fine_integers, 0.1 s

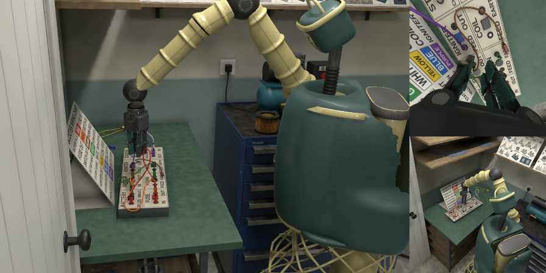R 712 0 149, -1 0 -100, -92 39 1, 26. Base. Camera 211 1372 813, 16 -91 -38, -98 -19 4
71244,26,14874,17350,-26042,-52,2582,0,0,0

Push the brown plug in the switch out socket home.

72019,836,13501,17262,-26211,-100,2582,2,4,4
